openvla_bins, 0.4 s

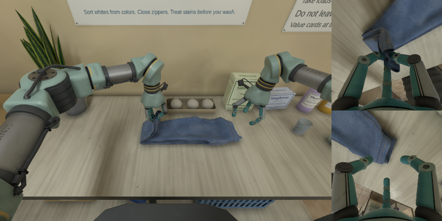R 348 22 665, -14 74 66, 99 12 7, 71, tips 0 -44 146, 38 22 147, -38 22 147. L -50 34 654, 0 74 67, 100 4 -4, 5, tips 0 14 145, 9 -6 146, -7 -2 147. Base. Head 0 42. Camera 1448, 0 -74 -67

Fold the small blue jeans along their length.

128 128 128 128 128 128 128 128 128 128 128 128 128 128 128 128 149 139 137 128 130 131 62 128 128 128 128 128 128 128 128 128 128 128 128 128 128
